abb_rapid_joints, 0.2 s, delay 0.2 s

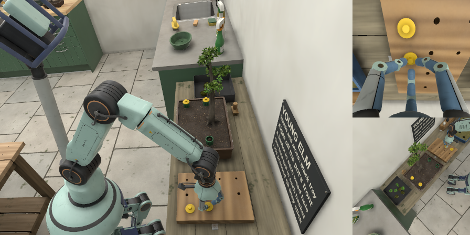R joints 44 20 102 10 49 -79, 335 -334 69, 0 -1 -100, 88 48 0, 21, tips 0 -19 146, 16 10 146, -16 10 146. Torso joints 160. Base. Camera 118 -694 911, 28 68 -68, 87 -47 -12
MoveAbsJ [44.1,20.2,102.2,9.8,49.4,-78.6], vmax, fine, tool0;
g_MoveTo 21.5;
Set_thumb [0.0,-18.8,146.3];
Set_index [15.8,9.5,146.5];
Set_middle [-16.2,9.7,146.5];
Set_torso [159.8];
Set_base [0.0,0.0,0.0];

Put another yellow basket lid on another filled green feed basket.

MoveAbsJ [43.8,21.4,103.2,10.1,47.2,-78.9], vmax, fine, tool0;
g_MoveTo 21.6;
Set_thumb [0.0,-18.9,146.3];
Set_index [15.5,9.0,146.2];
Set_middle [-16.6,9.8,146.6];
Set_base [0.0,0.2,0.0];
